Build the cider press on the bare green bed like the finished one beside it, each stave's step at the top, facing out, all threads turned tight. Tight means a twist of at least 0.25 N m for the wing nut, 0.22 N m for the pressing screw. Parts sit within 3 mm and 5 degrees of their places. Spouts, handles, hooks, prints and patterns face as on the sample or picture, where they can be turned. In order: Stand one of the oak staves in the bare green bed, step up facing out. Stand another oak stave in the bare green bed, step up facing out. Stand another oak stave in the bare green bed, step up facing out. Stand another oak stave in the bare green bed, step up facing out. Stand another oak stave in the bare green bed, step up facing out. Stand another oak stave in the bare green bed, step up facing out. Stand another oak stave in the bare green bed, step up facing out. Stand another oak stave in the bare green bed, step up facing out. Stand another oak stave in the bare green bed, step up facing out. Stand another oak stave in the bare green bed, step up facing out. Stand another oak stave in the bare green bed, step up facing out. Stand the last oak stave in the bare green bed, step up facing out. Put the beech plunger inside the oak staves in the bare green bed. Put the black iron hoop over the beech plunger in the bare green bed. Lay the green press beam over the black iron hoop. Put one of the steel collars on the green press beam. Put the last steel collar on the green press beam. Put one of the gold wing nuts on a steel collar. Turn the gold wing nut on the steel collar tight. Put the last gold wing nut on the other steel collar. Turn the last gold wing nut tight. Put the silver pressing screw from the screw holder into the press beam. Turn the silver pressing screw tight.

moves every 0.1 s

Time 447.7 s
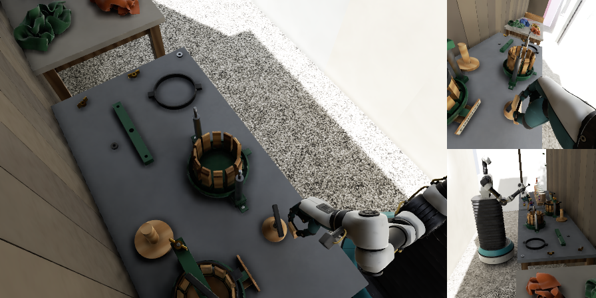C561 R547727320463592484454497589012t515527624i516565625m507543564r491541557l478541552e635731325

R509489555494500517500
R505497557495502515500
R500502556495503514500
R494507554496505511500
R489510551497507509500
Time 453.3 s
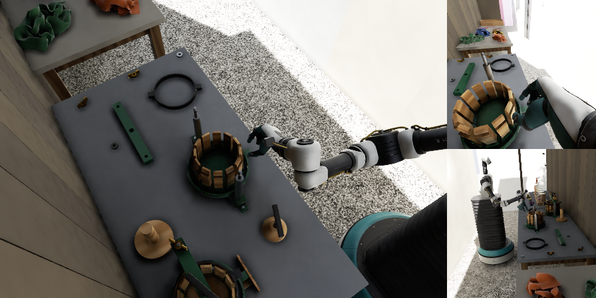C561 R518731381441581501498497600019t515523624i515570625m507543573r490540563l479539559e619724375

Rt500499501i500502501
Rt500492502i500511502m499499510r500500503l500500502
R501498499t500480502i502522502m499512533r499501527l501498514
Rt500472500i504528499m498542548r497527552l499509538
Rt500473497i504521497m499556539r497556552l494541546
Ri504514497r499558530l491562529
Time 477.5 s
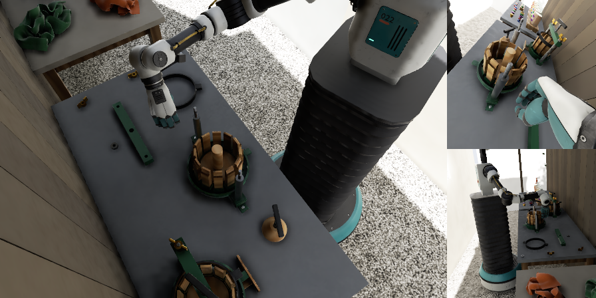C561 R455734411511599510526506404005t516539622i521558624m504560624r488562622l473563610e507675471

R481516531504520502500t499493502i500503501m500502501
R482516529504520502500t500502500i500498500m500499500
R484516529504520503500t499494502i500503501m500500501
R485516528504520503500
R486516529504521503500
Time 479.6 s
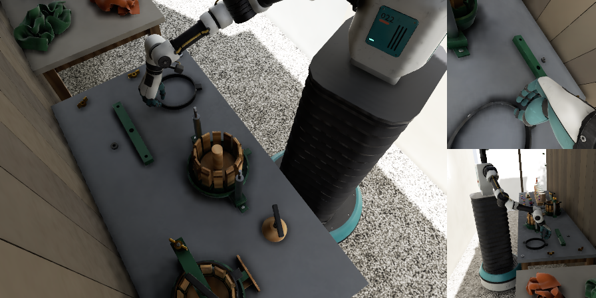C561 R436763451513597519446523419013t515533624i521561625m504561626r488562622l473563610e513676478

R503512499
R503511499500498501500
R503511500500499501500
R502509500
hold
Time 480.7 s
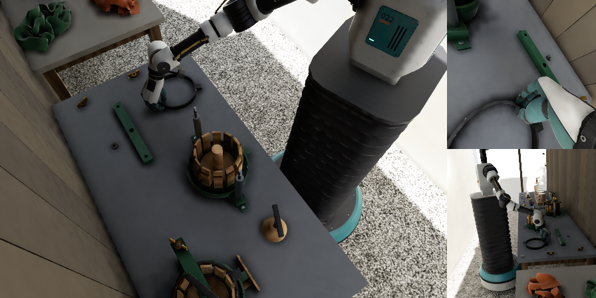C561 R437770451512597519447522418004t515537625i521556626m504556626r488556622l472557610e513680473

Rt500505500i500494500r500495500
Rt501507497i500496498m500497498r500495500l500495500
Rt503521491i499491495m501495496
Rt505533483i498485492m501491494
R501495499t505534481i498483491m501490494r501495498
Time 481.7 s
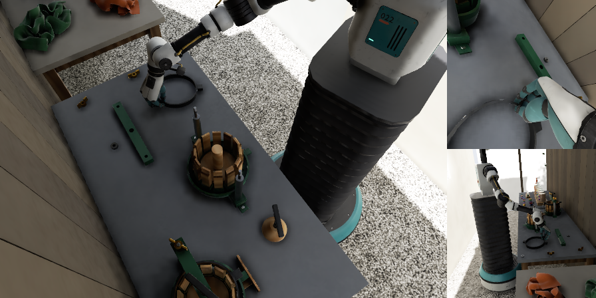C561 R437765451512598519447522418000t516540624i524553625m503553625r488549621l472551610e513677478

R501472499
R502475499
R501482499
R501490499i495482491
hold
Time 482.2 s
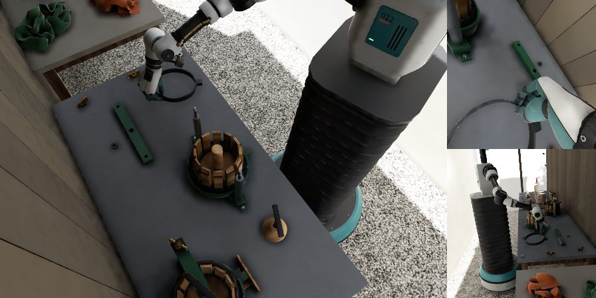C561 R437756451512598518447522418000t516540624i523554625m503553625r488548621l472551610e512670485

R501497499501500499500
hold
hold
R500492493
R498486484501501499500t503533482
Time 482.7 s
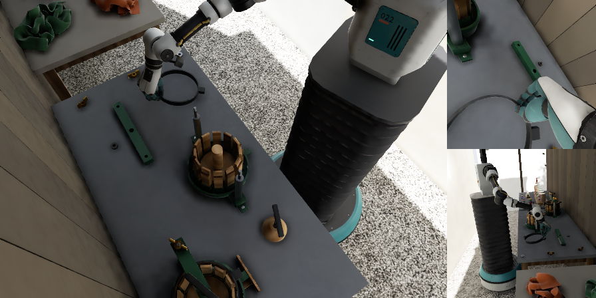C561 R437755450512597519447522418000t516540624i518555625m503552625r489546620l472551610e512670485

R493479469501504499500
R488477458502507498500
R483476449502509497500
R480476447502510497500t502533482
R479475447502511497500
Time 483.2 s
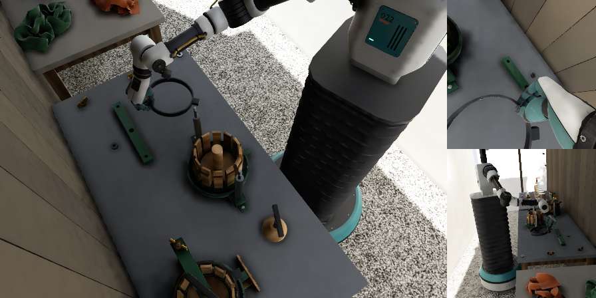C561 R430746431517597518439525425000t515540624i518555625m503552625r489546620l472551610e509677470

R478474449503512496500
R479472449503513495500
R481469449503513495500
R489466449503511495500
R497464449503510495500
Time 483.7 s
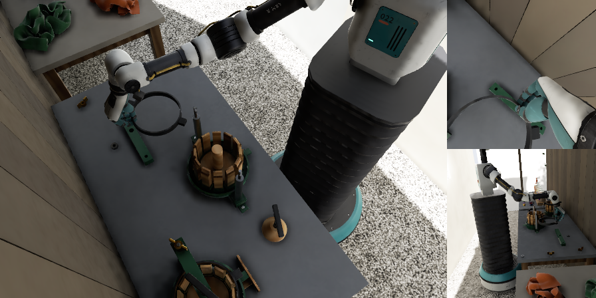C561 R421735409527595518428532439000t515540624i518555625m503553625r489546620l472551610e501675437

R507466450502507496500t501533482i502480491m502491496
R513470453502505497500
R513477462501502498500
R509484473
R505491486
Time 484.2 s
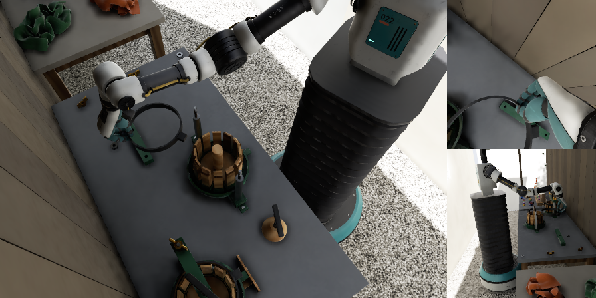C561 R424722385533593517424537447000t514540624i518555625m504553625r489546620l472551610e501670421

hold
hold
R502497501500500499500
hold
hold
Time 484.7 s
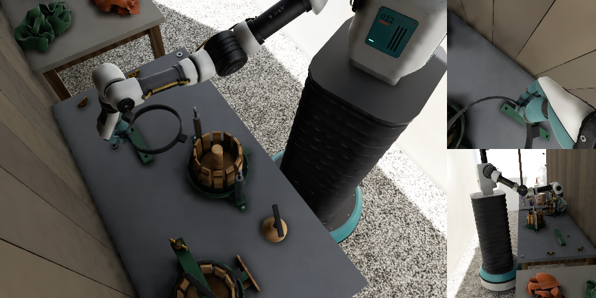C561 R425721384534593517424537446000t514540624i518555625m504553625r489546620l472551610e501670419

hold
hold
Rt500533483m501491496r500499499
R503496502
hold
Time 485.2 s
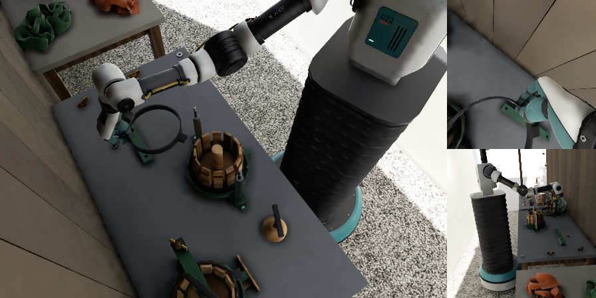C561 R425721384534593517424537446000t514540624i518555625m504553625r488546620l472551610e501670419

hold
hold
hold
R503497500 B499499502
B496497506
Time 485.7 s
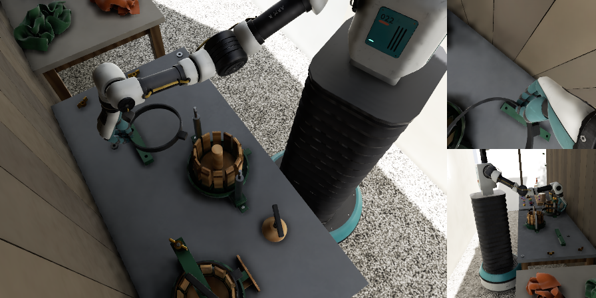C561 R425721384534593517424537446000t513540624i518554625m504554626r488546620l472551610e501670420

B492494511
B489491515
B486487519
B484485524
B481483528
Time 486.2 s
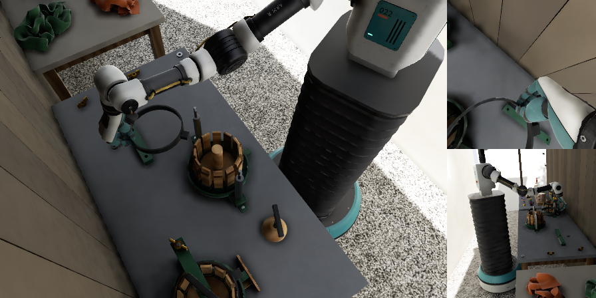C561 R427721382533593519427537443000t513540624i518554625m504554626r488547620l472551610e500671422

B479481532
B476478535
B474475539
B471473542
B469471546
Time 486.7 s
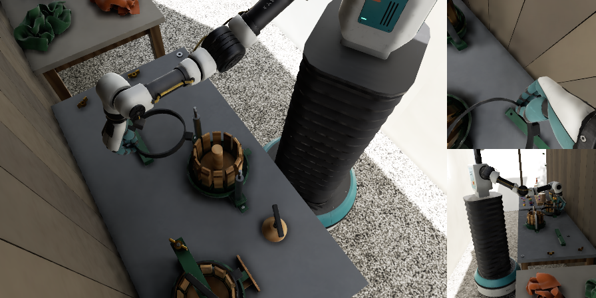C561 R430721376530593523435537434000t513540624i518554625m504554626r488547620l472551610e498670425

B468470548
R502497501 B466468551
B465467553
B464465555
B463465556
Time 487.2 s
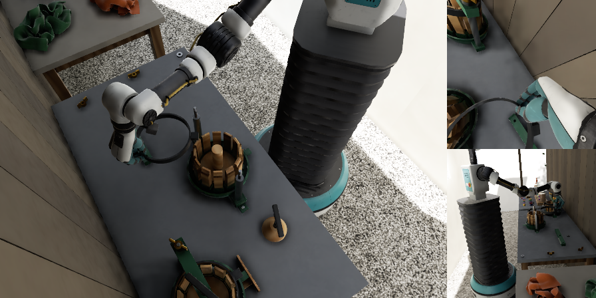C561 R438721369525593528449537423000t513540624i518554625m504554626r488547620l472551610e495670429

B462464557
B462464558
B462463558
B461463558
Rt503533482 B462464557
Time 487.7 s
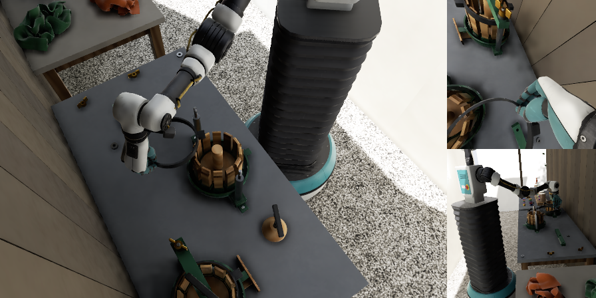C561 R447721362519593533466537414000t513540624i518554625m504554626r488547620l472551610e491670433

B462464557
B463465556
B464466554
B466467552
B467468550
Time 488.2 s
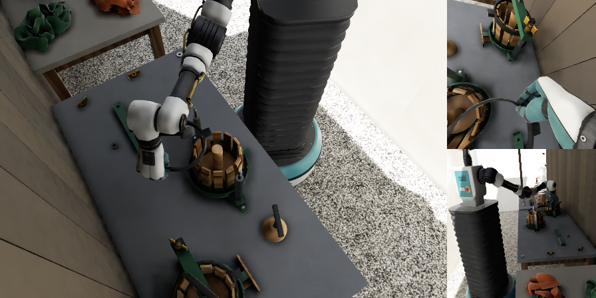C561 R457721358512593536483537409000t513540624i518554625m504554626r488547620l472551610e486670436

B469471547
B470472544
B472474542
B474476538
B476479535
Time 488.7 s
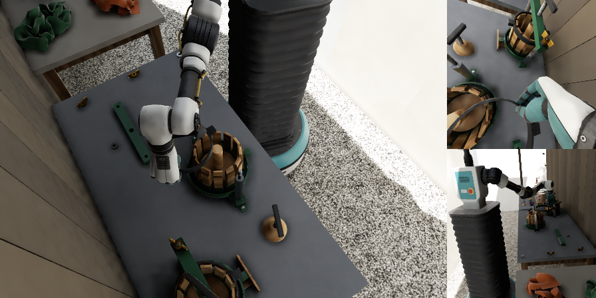C561 R465721356507593537498537407000t513540624i518554625m504554626r488547620l472551610e482670438

B478480532
B482483527
B485486523
B487489519
B490491515
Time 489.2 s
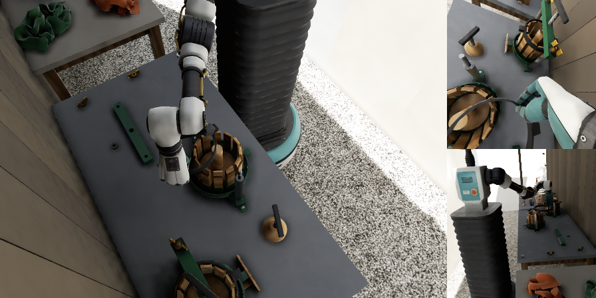C561 R470721355503593538507537407000t513540624i518554625m504554626r488547620l472551610e479670438

B493494510
B496497505
hold
hold
hold
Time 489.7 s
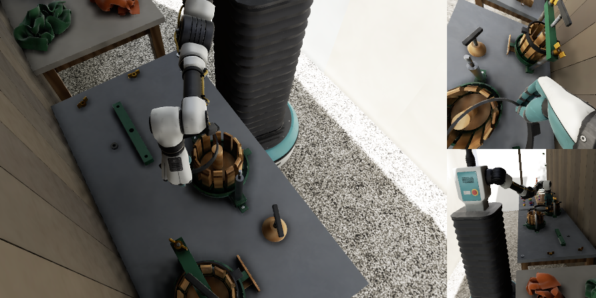C561 R471721355502593538508537408000t513540624i518554625m504554626r488547620l472551610e479670439

hold
hold
hold
hold
hold
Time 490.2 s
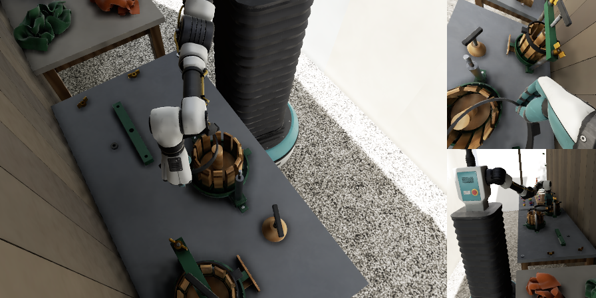C561 R471721355502593538508537408000t513540624i518554625m504554626r488547620l472551610e478671439

hold
R510495504
R519494506500502499500
R534494510500504498500
R540497512500506498500
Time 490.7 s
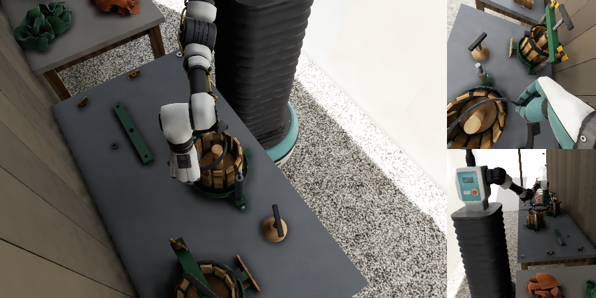C561 R480720357505593537506537407000t513540624i518554625m504554626r488547620l472551610e480674441

R536505511500505498500
R521513507500503499500
R508515503
R503513502
R500508501
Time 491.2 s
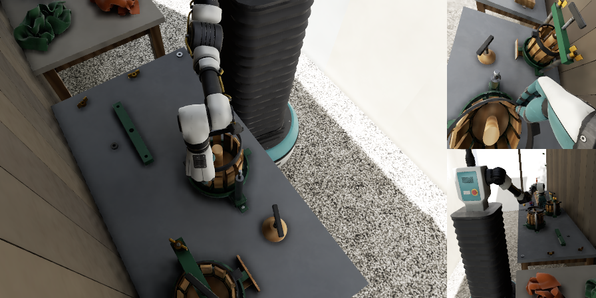C561 R488727359508593536503536407000t513540624i518554625m504554626r488547620l472551610e484680445

R500505502
R501501502
hold
hold
Rt504532483m501490494
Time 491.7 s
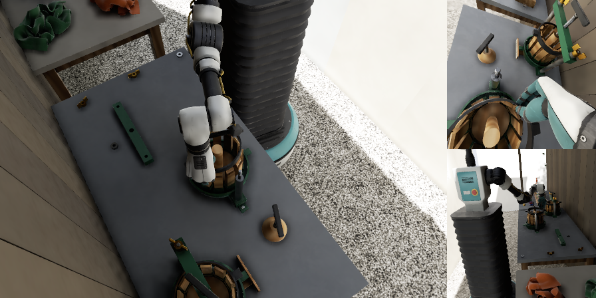C561 R488729359507593536503536407000t513540624i518554625m504554626r488547620l472551610e484680445

hold
hold
hold
R500497501
hold
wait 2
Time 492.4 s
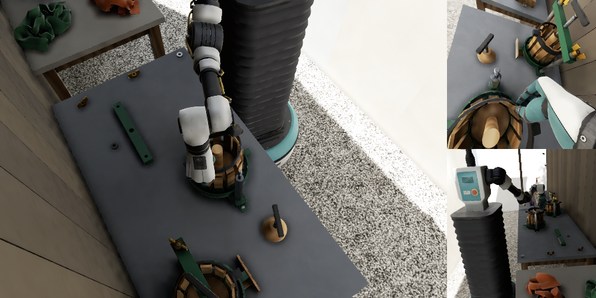C561 R488729359507593536503536407000t513540624i518554625m503554625r488547620l472551610e484680445

R501496501501503501500
R501494501502504503500
R503493502502505504500
R503494502502505504500
R503496502502505503500
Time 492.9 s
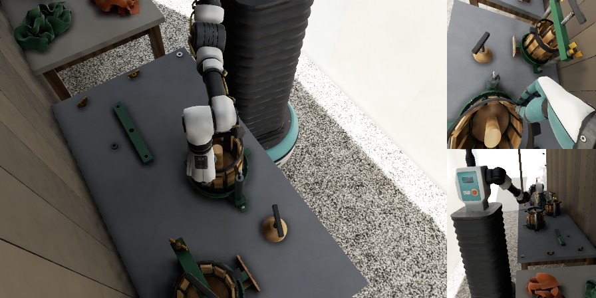C561 R488727359506593537496537407000t513540624i518554625m503554625r488547620l472551610e487680444

R501497502502503502500
R501499502
R501500501
R501500501
hold
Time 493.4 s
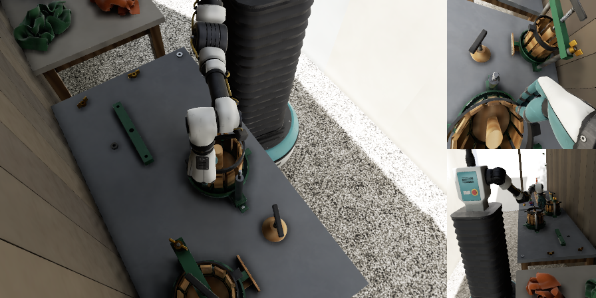C561 R488728359505592538492538408000t514540624i518554625m503554625r488546620l472551610e488679444

hold
hold
R500500502
R500503502
R500506503
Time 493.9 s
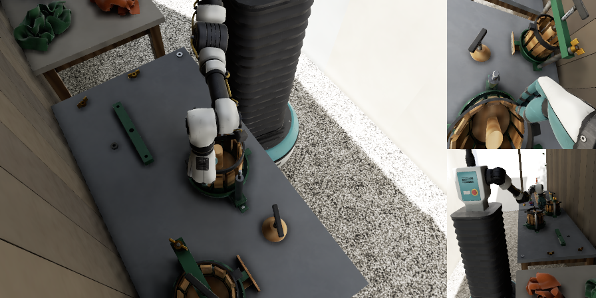C561 R488730359505592538492538408000t513540624i518554625m503554625r488546620l472551610e488679444

R501505502501499499500
R501505502
R500503502
R500503502
R500502502
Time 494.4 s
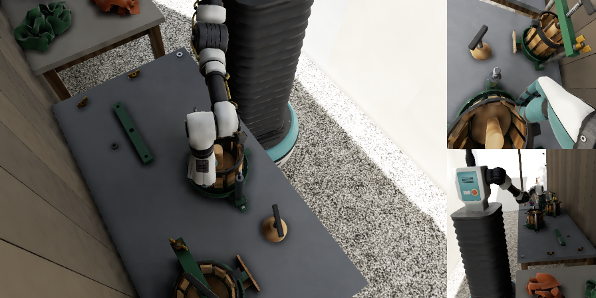C561 R488733360505592538493539408000t514540624i518554625m503554625r488546620l472551610e488680444

R501501502500500500500
R501500502499500501500t505533483m501490495
R501499502497500501500
R501497502496500501500
hold
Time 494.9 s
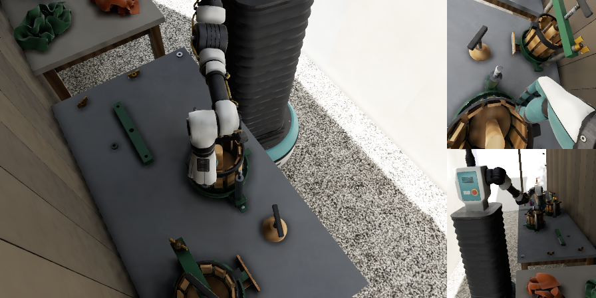C561 R488734360504594535493535406000t514540624i518555625m503554625r488546619l472551610e488682446

hold
hold
hold
hold
R501498502500500500500t502518493i501489496m501495498r500499500
Rt499500500i500499500m500499500r500499500
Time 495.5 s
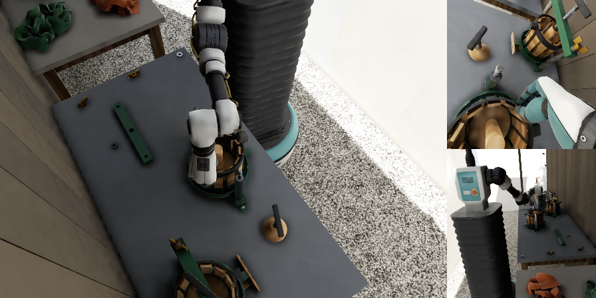C561 R488734360504594533493534406000t514539624i519555625m504554625r488546620l472551610e487683447

Rt500498500i500502500m500502500r500502500l500502500
Rt500496500i499504500m500505500r500504500l500505500
Rm500505500r500505500
hold
Ri501500500m500502500r500508501l501506500
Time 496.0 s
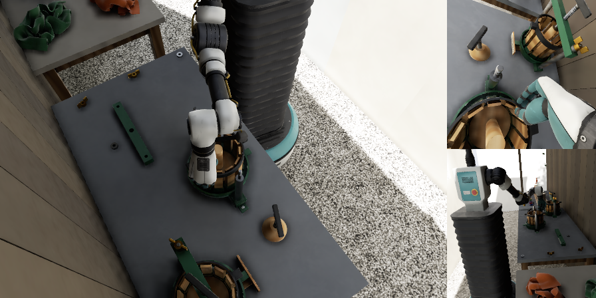C561 R488734360504594534493534406009t514535624i518559625m503559625r488551620l472556609e488682447

Rt501499500i502500500r499508501l500506500
R500495501i502500500r499507501l500505500
R500489501i502500500
R500482501r500502501
R501476502
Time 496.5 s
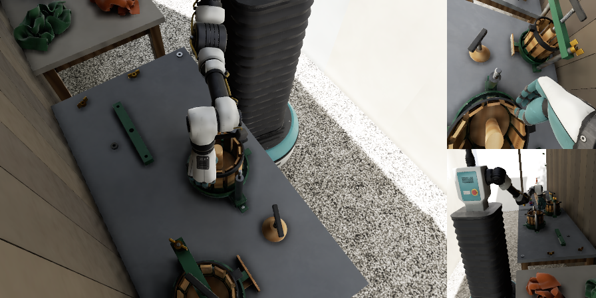C561 R488731360504594534493534406010t515534624i521559625m503560625r487559621l472562610e487682446

R501476502
R500478502
R500484501
hold
hold
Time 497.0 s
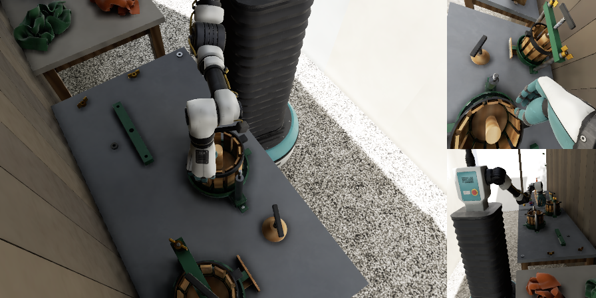C561 R488723360504594534493534406010t515534624i521559625m503560625r487560622l472562610e486681445

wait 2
Ri500501500
Rt500495501i501507502m501503501r500499500
Rt500481503i501522503m501514503r501490492l502496498
Rt500465501i502533501m501526503r502480474l506482486
Rt500461498i502535498m502538500r502481457l507477469
Rt501471496i502525496r501491459l505484456
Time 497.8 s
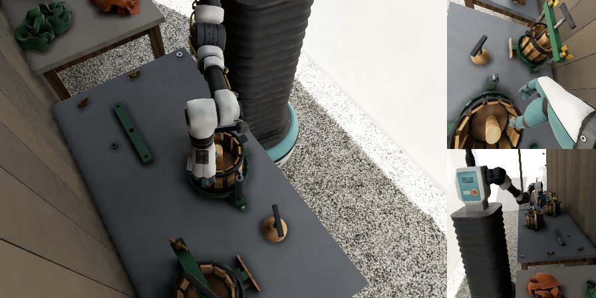C561 R488723360504594534493534406071t515503626i523592628m505586629r490540595l478543595e486681445

Ri501514497m502521497r501499474l501496466
hold
hold
R495493506499501500500r500501497l500500498
R488489512498504500500t500505501i500495500m500494499
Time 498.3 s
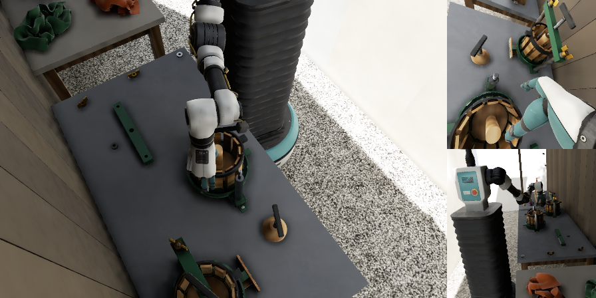C561 R488723360504594534493534406096t515488623i524604625m507606626r490539568l479539560e486682446

R474491522497508501500t500511501i500488500m500488499
R463498531496513501500t499515501i500490500m500489500
R456504537495516501500t499513500i500494498m500487500
R454507539494517501500t500512500i500492499m500488500
R454509539494517502500t500513500i500488500m500488500
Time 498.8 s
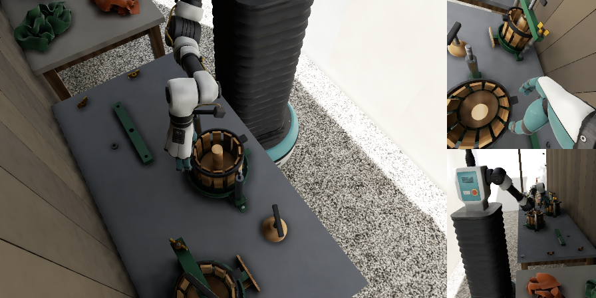C561 R473722372508596526475527407071t515504624i524591625m507591625r490540567l479539560e463689462

R454511539495517503500t500506500i500488500m500489500
R455513538495516503500t500504500i500495500m500495500
R456514537495516503500t500503500i500496500m500496500
R456516537495516503500i500498500
R456518537495517503500t500507499i500495500m500495499r500501498l500500499
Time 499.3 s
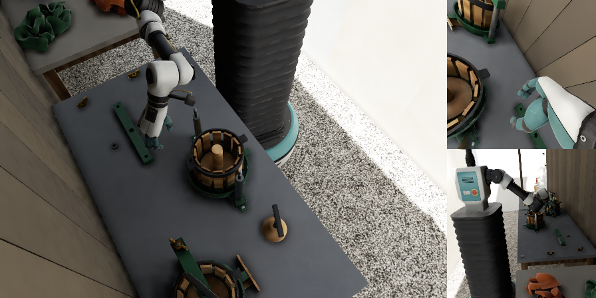C561 R450729389509599514450517415049t515514624i524579625m507579625r490540567l479539560e433678484

R457520536496517503500t500500499i500499500m500499500r500500499l500499500
R459522536496516504500t500499500m500501500l500500501
R459525535496516504500i500502500l500500501
R460527534497515504500
R460530533497515504500
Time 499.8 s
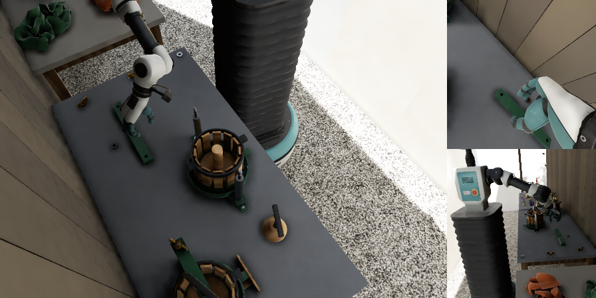C561 R429740406506600505428508431047t515515624i524577625m507578625r490540566l479539560e418657492

R462532531497515504500t500501500
R468534527497513504500
R474532522498510504500
R484526515
R491519509500503501500
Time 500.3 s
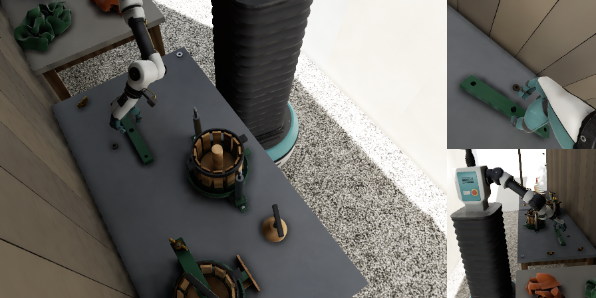C561 R413756419501600500415500447046t515516624i524578625m507578625r490540566l479539560e423670504

R497511503
R499507501
hold
hold
hold
hold
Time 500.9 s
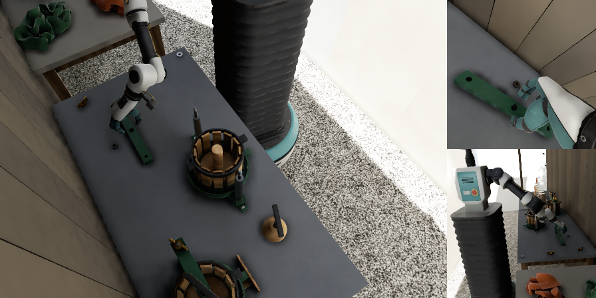C561 R411761420500600500415500448046t515516624i524578625m507578625r490540566l479539560e426674505

hold
R502498499
R502499498
hold
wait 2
R501503500
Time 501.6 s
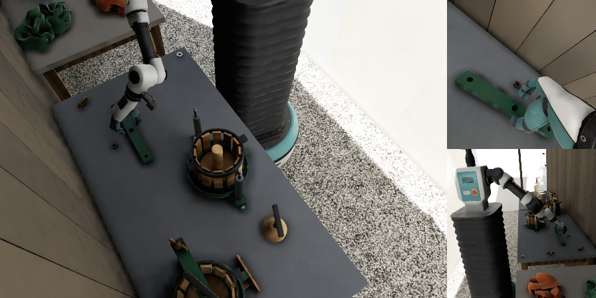C561 R411761420500600500415500448046t515516624i524578625m507578625r490540566l479539560e426674505

R501508499500500501500
R501512499
R502512499
R501512500
R501510500
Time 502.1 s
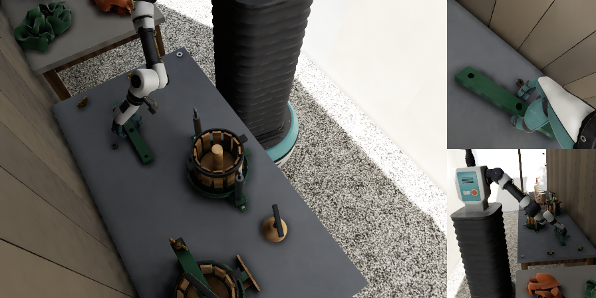C561 R411767420500600500415500448046t515516624i524578625m507578625r490540566l479539560e431681505

R501505500
hold
R501499500
Rt500506500i500494500m500494500
Rt500512500i500488500m500488500
Rt500508500i500492500m500492500
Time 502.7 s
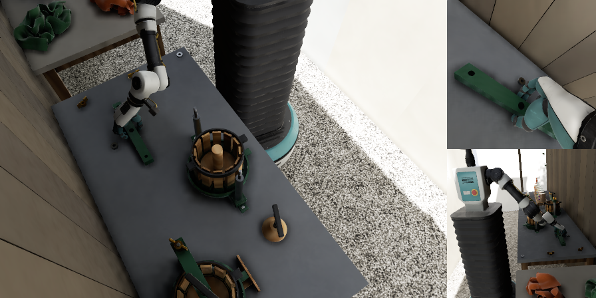C561 R411769420500600500415500448041t515519624i524575625m507575625r490540566l479539560e433683505

Rt501509498i500496499m500497499r500500499l500500499
Rt502520494i499492498m499493497r500500497l500500497
Rt503532488i498486495m499486494l501500497
Rt503533487i498484495m499485494r500500497
Rt503533487i498482495m499483494r500500497l501501497
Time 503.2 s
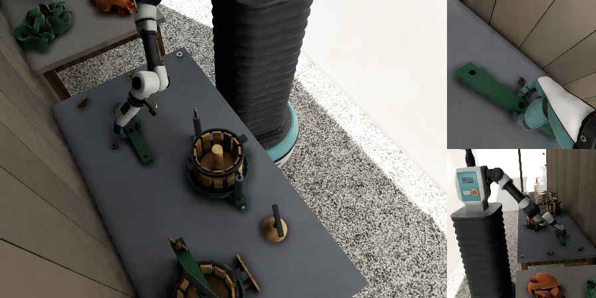C561 R411769420500600500415500448028t515526624i523569625m506569624r490540562l479539557e433683505

R501497499
R501492500r500500497l500500498
R501487500t504533487r500500497l500500498
R501480499
R502475498t503532488i498483495m500484494r500501498l500501498
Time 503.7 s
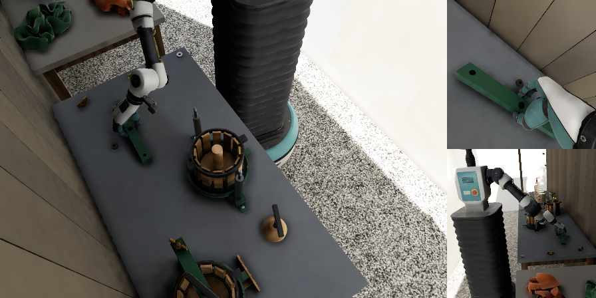C561 R411765420500600500415500448028t515526624i523569625m506569625r491540558l479540553e430680505

R501471500
R502474500t503530489i498485495m500486494r499501499l500501498
R501482500t503528490i498485496r499501499
Ri499486496m499487495l500501499
R501496500t502527491r500501499
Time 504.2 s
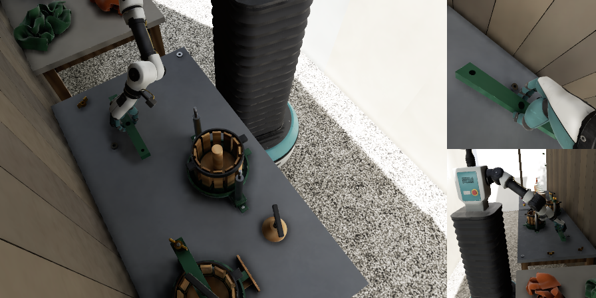C561 R411757420500600500415500448028t515526624i523569625m506569625r490541557l478541551e423669504

Rr500502499
Rm500487495
hold
R502495500
R506490498
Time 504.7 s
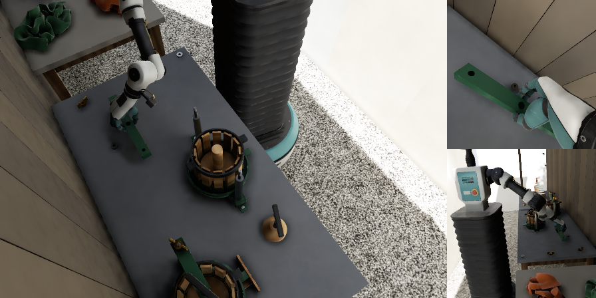C561 R411757420500600500415500448028t515526624i524569625m506569625r490543556l478542551e423669504

R511482496500501500500t503529490
R522473490499501500500
R531467485498501499500
R539464479497501499500
R541463476
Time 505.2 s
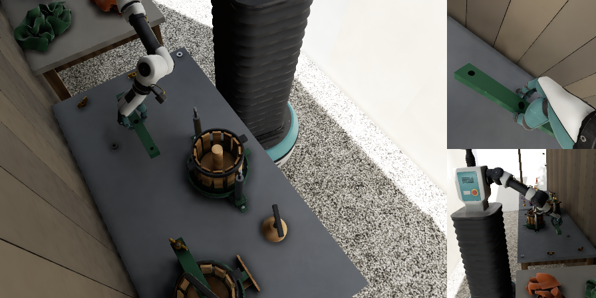C561 R424744413501600497414499450028t515526624i524569625m506569625r490543556l478542551e420664499

R541464474498501500500
R541465472498501500500
R540466471
R541466470499500499500
R541466470499500500500
